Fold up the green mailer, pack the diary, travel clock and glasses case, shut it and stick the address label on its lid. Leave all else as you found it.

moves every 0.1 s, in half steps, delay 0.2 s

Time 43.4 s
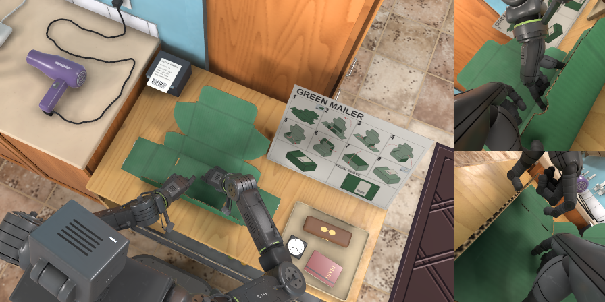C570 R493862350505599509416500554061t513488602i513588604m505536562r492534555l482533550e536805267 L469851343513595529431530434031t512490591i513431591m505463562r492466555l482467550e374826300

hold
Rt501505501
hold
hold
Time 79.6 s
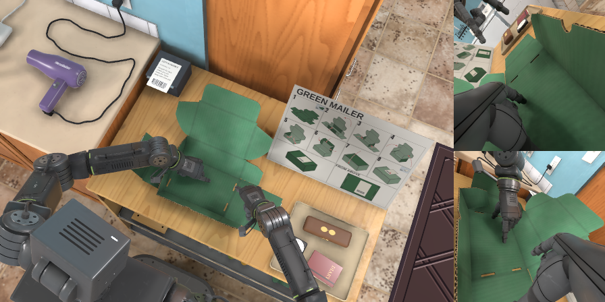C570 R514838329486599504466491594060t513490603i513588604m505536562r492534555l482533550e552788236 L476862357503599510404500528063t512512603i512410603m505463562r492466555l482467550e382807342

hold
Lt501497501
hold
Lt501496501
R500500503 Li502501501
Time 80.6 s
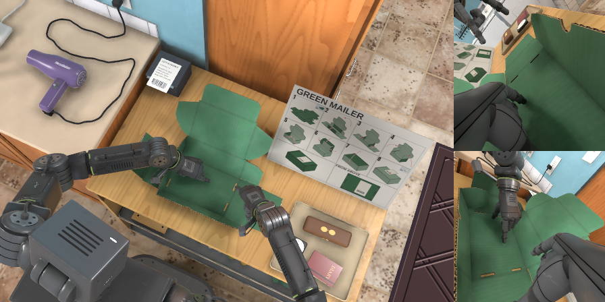C570 R514838329486599504466491594060t513490603i513588604m505536562r492534555l482533550e552788237 L476862357503599511404500528063t512512603i512410604m505463562r492466555l482467550e383807342

Li503502501
R515502484499504502500 Lt502493502
R541508451500510503500
R568516449498508503500 Lt501493502
R582526483493498505500 Lt501492502i502503501
R587532535489484504500
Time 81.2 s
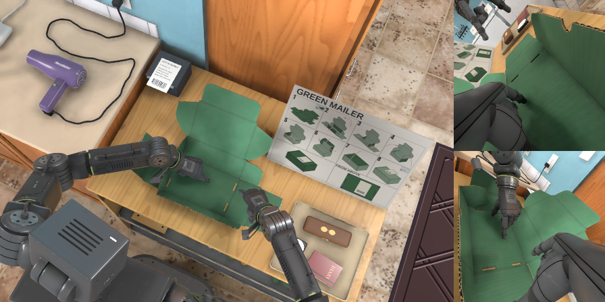C570 R518839325485599504469491595060t513490603i513588604m505536562r492534555l482533550e553786234 L476862358503599511404500528063t513512603i513410603m505463562r492466555l482467550e383807342

R587536577488474503500
R584538594488470503500 Lt502491503i503504502
R580540596488470503500
R565556589490474503500
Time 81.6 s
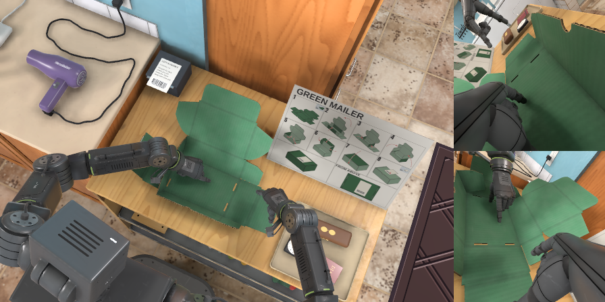C570 R533844330482598497461496592060t513490603i513588604m505536562r492534555l482533550e554786236 L476862357503599511404500528063t513512602i513410603m505463562r492466555l482467550e383807342

R546580577 Lt501491502i502504501
R511582557497494498500 Lt501490502i502504501
R469556536
R438522507499506494500 Lt501490503i502505502
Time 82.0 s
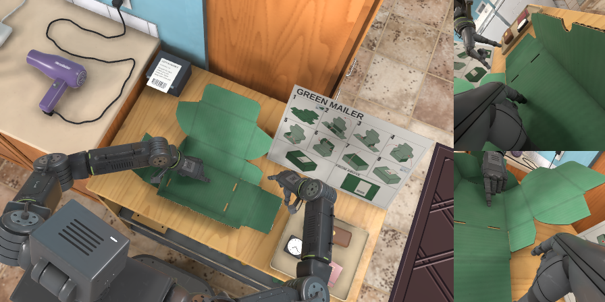C570 R543855344480597490449499586060t513490603i513588604m505536562r492534555l482533550e548794259 L476862357503599511404500528063t513512603i513410603m505463562r492466555l482467550e383807342

R430498473502510494500 Lt501489503
R430482450502516494500e527490417 Lt501491502i502507502
R428470443504520495500 Lt500491502i502508502
R420466452502524494500i501503499 Lt500492502i502509503
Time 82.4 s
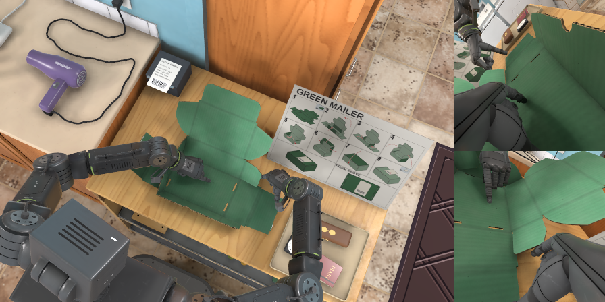C570 R535859345483598490452500588059t513490603i512587605m505536562r492534555l482533550e545798261 L476862358503599511404500528063t513512603i513410603m505463562r492466555l482467550e383806342

R412468466503524492500 Lt500493501i502511503
R406478487505524491500i500503499 Li502512503
R404492506506522489500 Li502513503
R409506522504526488500i501503499 Li502515504
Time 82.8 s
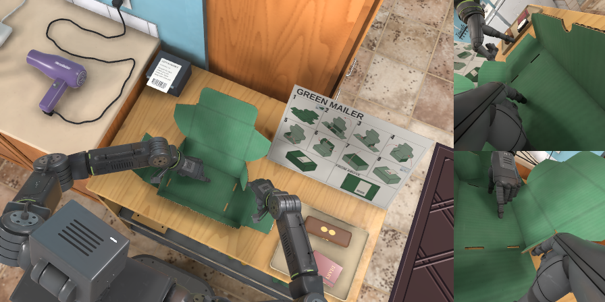C570 R522854337487599494464501593060t513490603i513588604m505536562r492534555l482533550e549795248 L476862357503599511404500528063t513512602i513410603m505463562r492466555l482467550e383806342

R421516532504532485500 Lt500494501
R436524539504538485500
R448530543504540485500i501501500
R463528537501534488500
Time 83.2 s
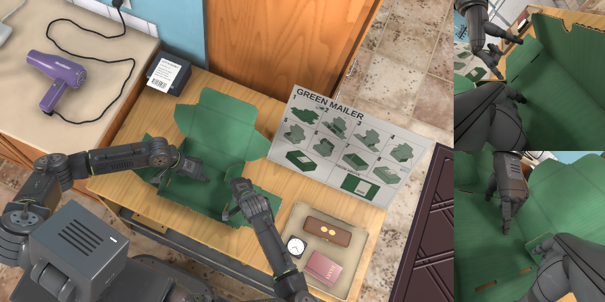C570 R507855341494600498480500598061t513490603i513590603m505536562r492534555l482533550e544801249 L476862357503599511404500528063t513513602i513410603m505463562r492466555l482467550e383806342

R479518524501522493500
Ri501500500
R500504503i500499500
hold
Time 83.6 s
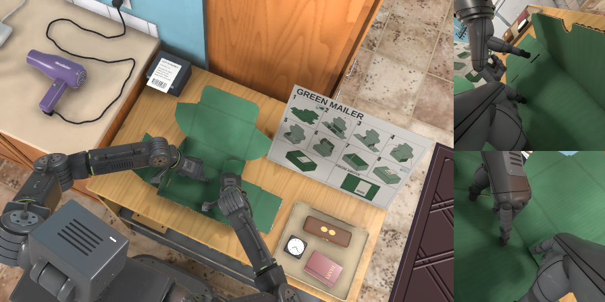C570 R502858346499600500498500600061t513490603i513590603m505536562r492534555l482533550e534810254 L476862357504599511404500528063t513513602i513411603m505463562r492466555l482467550e383806342

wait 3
Ri499500500
R501502498
hold
hold
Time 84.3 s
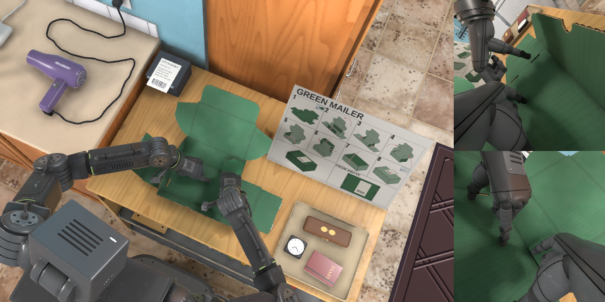C570 R502859346500600500498500600061t513489603i513589604m505536562r492534555l482533550e533811255 L476862357504599511404501528063t513513602i513411603m505463562r492466555l482467550e383806342

hold
hold
R511488486499486504500t500503501i500492501
R525476471498472509500t500508501i500485494
R544466464497460513500t500511497i500484488
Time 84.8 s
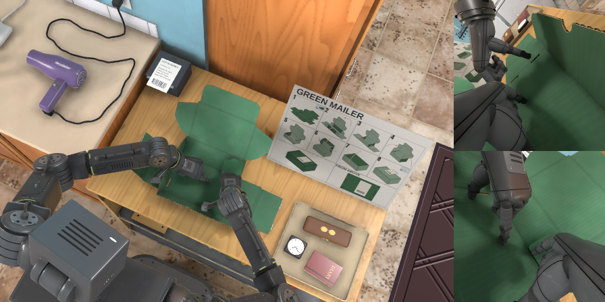C570 R502859346500600500498500600060t513490603i513589604m505536562r492534555l482533550e534811254 L476862357504599511404501528063t513513602i513411603m505463562r492466555l482467550e383806342

R558460469497460513500t500512492i500489488
R571450490497468513500t500511487i500498494
R578438511497476513500t500510493i500499499
R576432520497482513500t500511501i501489497m500500498r500500499l500500498
